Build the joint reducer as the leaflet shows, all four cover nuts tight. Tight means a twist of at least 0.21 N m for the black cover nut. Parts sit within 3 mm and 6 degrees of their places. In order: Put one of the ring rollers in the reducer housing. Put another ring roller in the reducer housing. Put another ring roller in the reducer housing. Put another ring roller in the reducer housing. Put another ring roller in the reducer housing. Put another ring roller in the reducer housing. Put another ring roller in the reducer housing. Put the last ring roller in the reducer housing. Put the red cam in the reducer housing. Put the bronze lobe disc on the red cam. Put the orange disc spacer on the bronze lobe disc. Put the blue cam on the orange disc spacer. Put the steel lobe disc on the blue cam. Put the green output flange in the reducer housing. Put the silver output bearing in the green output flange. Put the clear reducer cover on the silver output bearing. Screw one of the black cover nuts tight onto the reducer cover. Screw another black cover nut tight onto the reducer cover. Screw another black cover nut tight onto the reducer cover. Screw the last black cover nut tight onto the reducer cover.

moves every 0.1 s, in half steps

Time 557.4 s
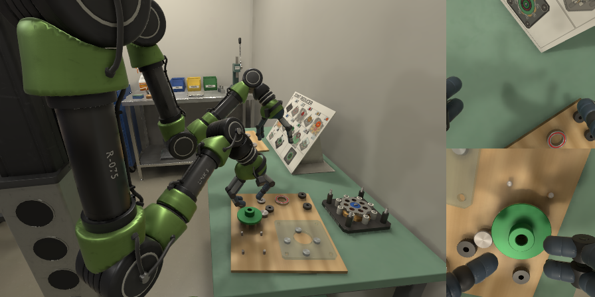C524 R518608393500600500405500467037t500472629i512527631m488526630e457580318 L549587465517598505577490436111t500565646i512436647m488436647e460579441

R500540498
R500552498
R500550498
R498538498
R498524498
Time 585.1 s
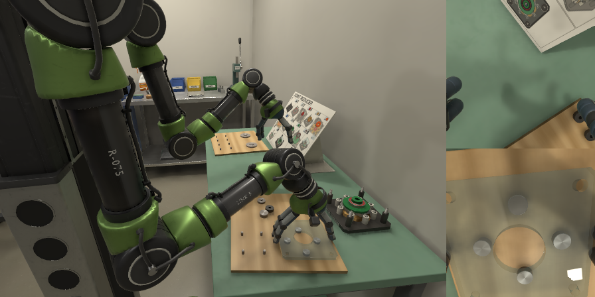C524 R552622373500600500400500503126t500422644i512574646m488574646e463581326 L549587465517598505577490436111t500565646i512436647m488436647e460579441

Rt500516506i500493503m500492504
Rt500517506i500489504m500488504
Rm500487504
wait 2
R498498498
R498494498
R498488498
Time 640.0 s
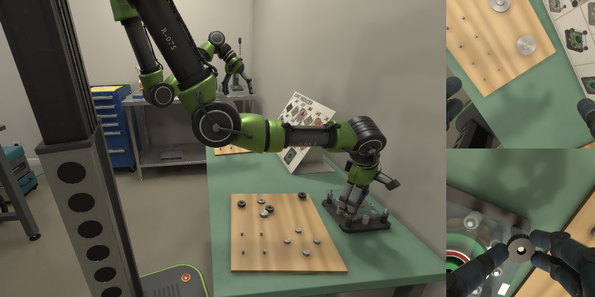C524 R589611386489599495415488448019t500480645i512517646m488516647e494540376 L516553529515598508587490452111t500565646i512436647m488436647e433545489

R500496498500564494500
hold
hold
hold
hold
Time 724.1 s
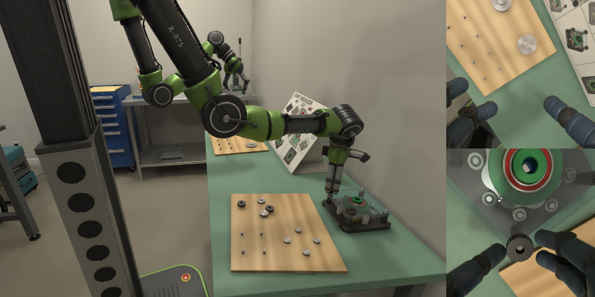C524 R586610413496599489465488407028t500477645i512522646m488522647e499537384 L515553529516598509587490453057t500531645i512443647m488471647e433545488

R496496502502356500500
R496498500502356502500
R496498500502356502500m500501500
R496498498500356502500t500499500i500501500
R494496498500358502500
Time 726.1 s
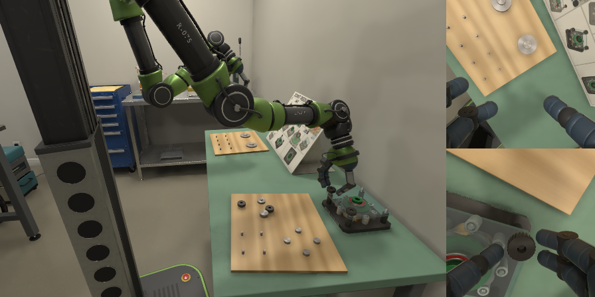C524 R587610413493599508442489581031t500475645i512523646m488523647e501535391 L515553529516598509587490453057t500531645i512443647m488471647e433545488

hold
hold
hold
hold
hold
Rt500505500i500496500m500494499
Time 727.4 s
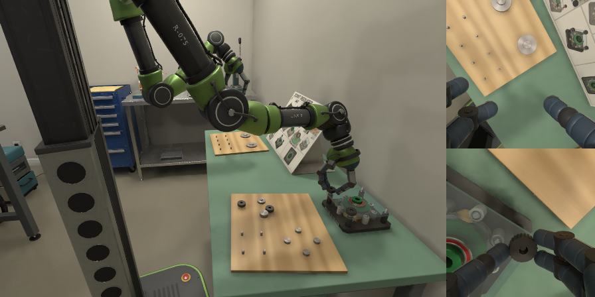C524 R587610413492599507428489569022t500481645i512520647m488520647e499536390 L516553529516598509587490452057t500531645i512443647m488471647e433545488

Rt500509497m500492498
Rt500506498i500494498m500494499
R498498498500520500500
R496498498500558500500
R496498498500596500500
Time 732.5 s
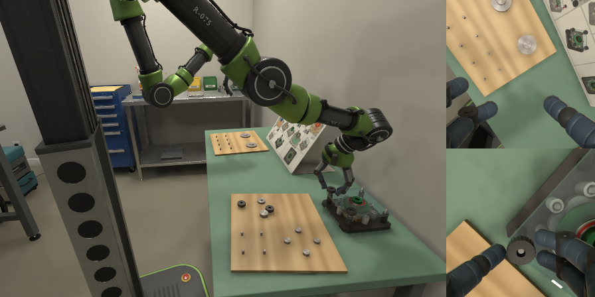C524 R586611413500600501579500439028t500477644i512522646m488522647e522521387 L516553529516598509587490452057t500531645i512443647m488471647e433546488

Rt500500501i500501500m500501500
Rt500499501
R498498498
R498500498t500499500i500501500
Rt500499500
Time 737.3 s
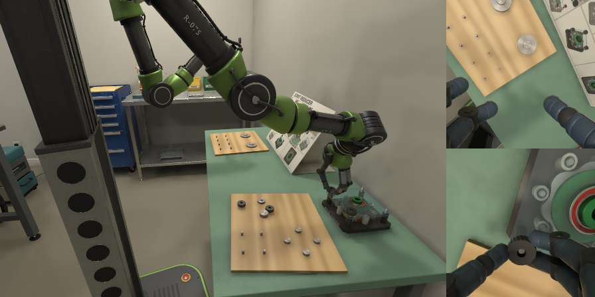C524 R586612413500600499548500412017t500481644i512516646m488516646e513528384 L516553529516598509587490453057t500531645i512443647m488471647e433545488

R494496498500526500500
R494496498500528500500
R494496498500528500500
R492496499500522500500
R492496499500516500500
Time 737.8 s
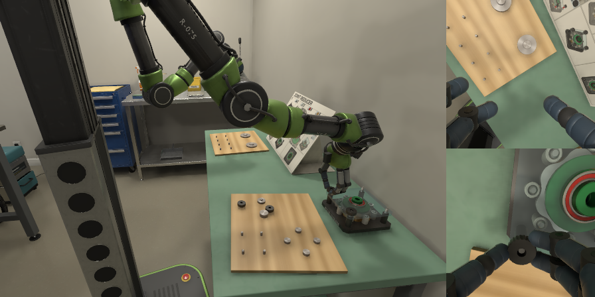C524 R586612413500600499531499405017t500481644i512516646m488516646e509531383 L516553529516598509587490453057t500531645i512443647m488471647e433546488

R492496499500512500500
R492496499500512500500
R492496499500512500500
R492496499500510500500
R496496498500496500500
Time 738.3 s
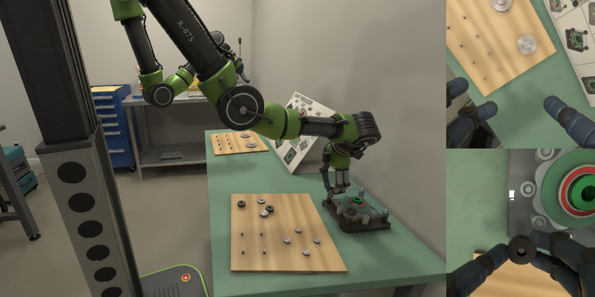C524 R586612413500600499524499403017t500481644i512516646m488516646e507533382 L516553529516598509587490453057t500531645i512443647m488471647e433546488

R496496498500494500500
hold
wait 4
Rt500513495i500489496m500490496
Rt500501500i500499500m500499500
Rt500499500i500501500m500501500
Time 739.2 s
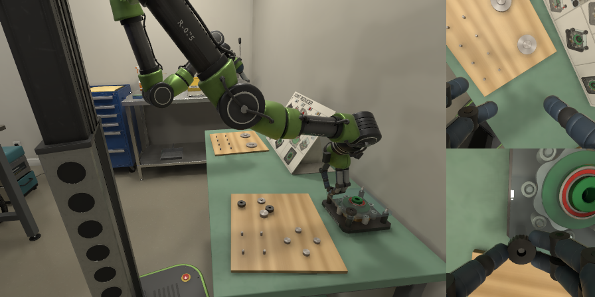C524 R586611413500600499526499404019t500480644i512517646m488516646e508532383 L516553529516598509587490452057t500531645i512443647m488471647e433545488

Rt500498500i500503500m500502500
Rt500497500i500503500m500503500
hold
R498500500
Rt500501500i500502500m500503500
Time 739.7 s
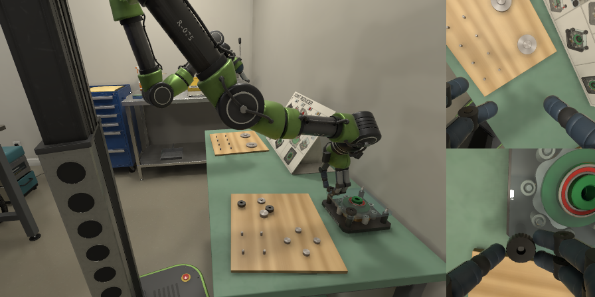C524 R586611413500600499526499403026t500477645i512520646m488520646e507532383 L516553529516598509587490452057t500531645i512443647m488471647e433545488

Rt500499500i500503500m500504500
hold
Ri500502500
hold
Rt500499501
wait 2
Rt500499500i500502500m500502500
hold
R498496500
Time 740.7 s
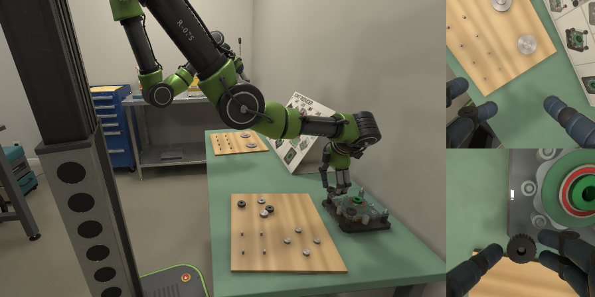C524 R586611413500600499526499403033t500474646i512525647m488525646e508532383 L516553529516598509587490453057t500531645i512443647m488471647e433545488

R498494500
R498482500
R498466498
R498442498
R498418498
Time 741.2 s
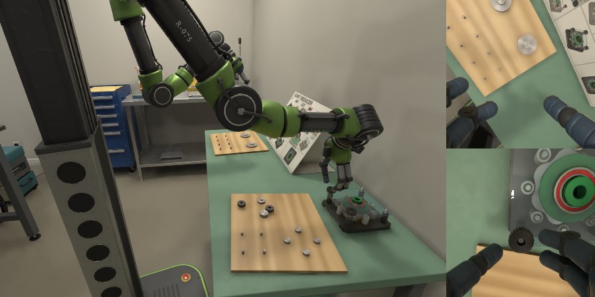C524 R586605413500600499526499403034t500474646i512525647m488525646e506533382 L516553529516598509587490453057t500531645i512443647m488471647e433545488

R498418498
R496446498
R496476498
R498492500
hold
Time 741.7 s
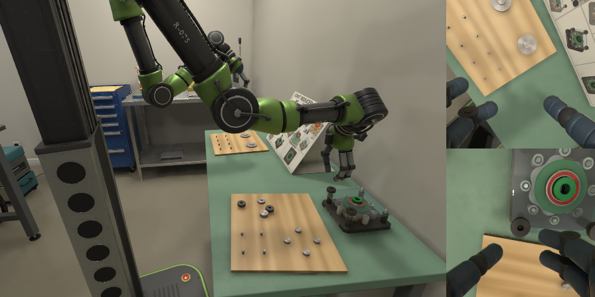C524 R586596413500600499526499403034t500474646i512525647m488525646e505534382 L516553529516598509587490453057t500531645i512443647m488471647e433545488

hold
hold
hold
B500499503
B498497510
B495494521
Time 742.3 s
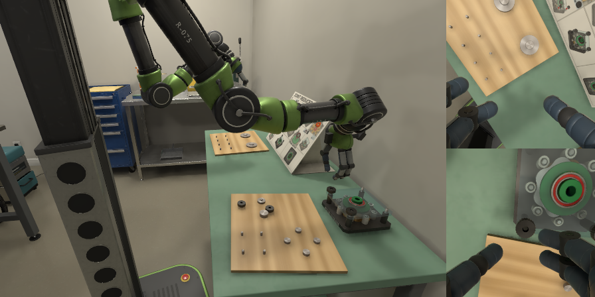C524 R586597416500600499528499404034t500474646i512525647m488525646e505534383 L513553530515598509588490454057t500531645i512443647m488471647e432545488

B493491533
B491488544
B489485553
B488483561
B487481567
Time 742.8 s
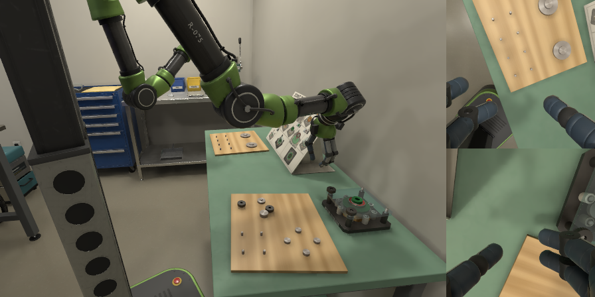C524 R581596439501600499546499411034t500474646i512525647m488525646e508534390 L487553537513598512596490472057t500531645i512443647m488471647e417546480

B486479572
B485478576
B485478578
B485478578
B485479575
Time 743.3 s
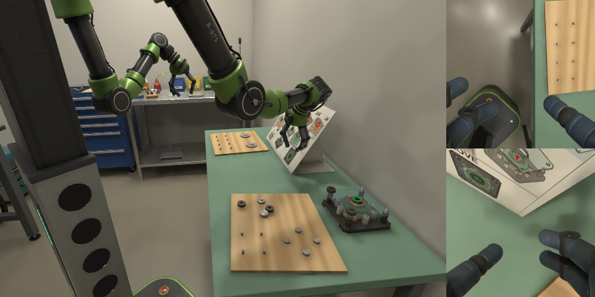C524 R566596470501600499570499428034t500474646i512525647m488525646e510534402 L448553537510598515600490501057t500531645i512443647m488471647e398545463

B486480571
B487481566
B488483560
B490486551
B492489542
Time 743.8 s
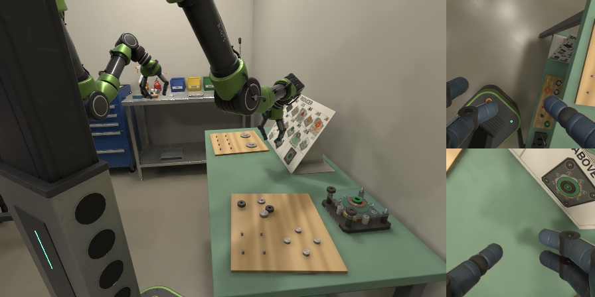C524 R549596490501600499584499446034t500474646i512525647m488525646e509534413 L419553529506598517597490523057t500531645i512443647m488471647e386545445

B494492531
B496494520
B498497509
hold
hold
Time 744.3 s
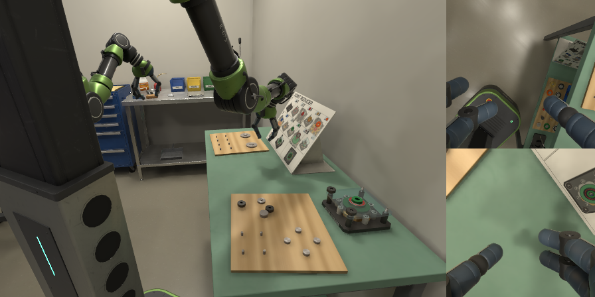C524 R544596495501600500587499450034t500474646i512525647m488525646e509534416 L413553527505598517595490528057t500531645i512443647m488471647e383545440

hold
hold
hold
R496502472500482500500
R494508448502460498500
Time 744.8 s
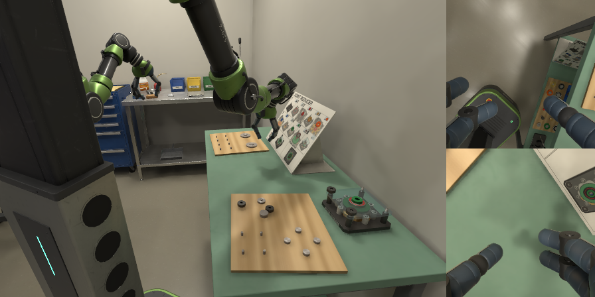C524 R544597493501600500589499455034t500474646i512525647m488525646e509534415 L413553527505598517595490528057t500531645i512443647m488471647e383545440

R492510418513438489500
R489510401525426478500
R486508389534420466500
R484504387537418455500
R482506383530416448500
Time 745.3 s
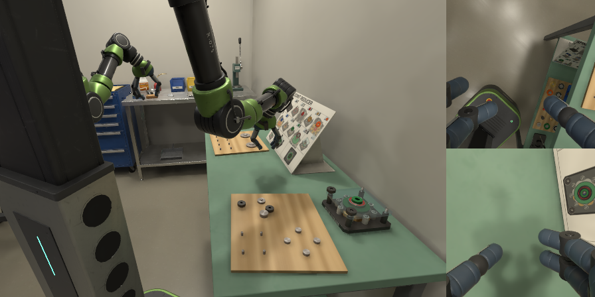C524 R542599472517596524598481505034t500474646i512525647m488525646e497544396 L413553527505598517595490528057t500531645i512443647m488471647e383545440

R482508379516414447500
R483514375498412448500
R485516373483410451500
R487522371471410454500
R487526371463410456500
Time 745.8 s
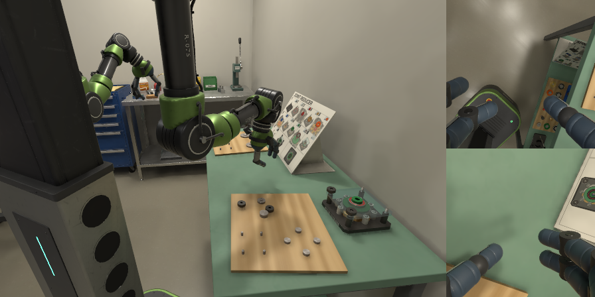C524 R539602446529589536563454562034t500474646i512525647m488525646e479547374 L413553527505598517595490528057t500531645i512443647m488471647e383545440

R487528371455412465500
R487526375448412474500
R490528378443412488500
R492530382440412500500
R494534390443414518500
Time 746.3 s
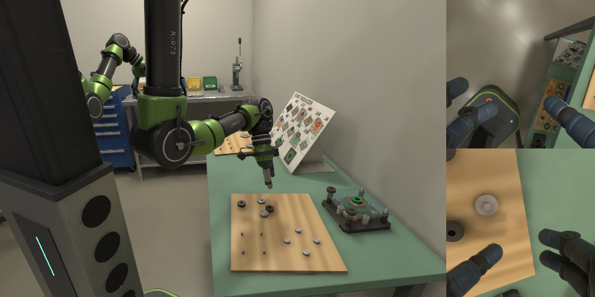C524 R537608420521596519504479598034t500474646i512525647m488525646e469545362 L413553527505598517595490528057t500531645i512443647m488471647e383545440

R495534398446420530500
R496528414458432531500
R497522432471446522500
R497512456487466513500
R498506478
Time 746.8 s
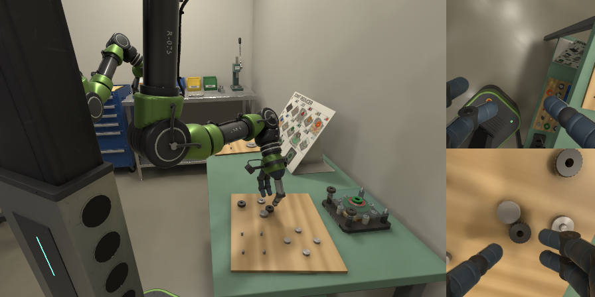C524 R535613405500600501465499594034t500474646i512525647m488525646e466545363 L413553527505598517595490528057t500531645i512443647m488471647e383545440

hold
hold
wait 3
R500500498
hold
hold
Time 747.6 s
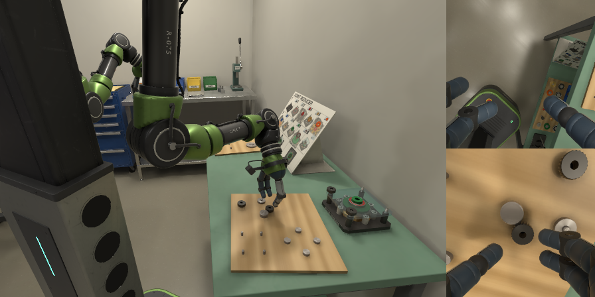C524 R535613404500600500464500593034t500474646i512525647m488525646e466545363 L413553527505598517595490528057t500531645i512443647m488471647e383545440

R498518500500498500500
R496534502498498500500
R496544500
R498542500
R500532498
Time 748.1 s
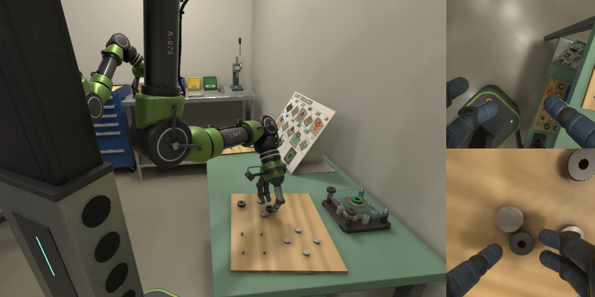C524 R535620405500600499463501593034t500474646i512525647m488525646e467545363 L413553527505598517595490528057t500531645i512443647m488471647e383545440

R500522498
hold
hold
R500500500
hold
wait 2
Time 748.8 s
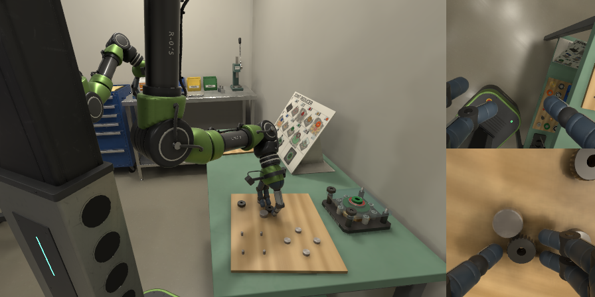C524 R535622405500600499463501593034t500474646i512525647m488525646e468545364 L413553527505598517595490528057t500531645i512443647m488471647e383545440

Rt500505500i500495500m500495500
hold
Rt500505500i500495500m500495500
Rt500505500i500495500m500495500
Rt500505500i500495500m500495500
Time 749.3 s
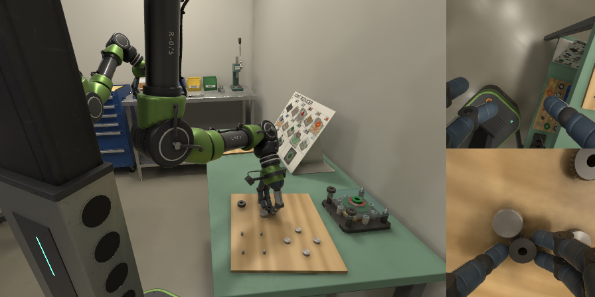C524 R535622405500600499463500593022t500480646i512520647m488519647e468545364 L413553527505598517595490528057t500531645i512443647m488471647e383545440

Rt500501500i500495500m500495500
R500492498t500503499i500498499m500499499
R500482498t500506497i500496498m500497498
R504468498t500510496i500495498m500495498
R508456499500496500500t500508497
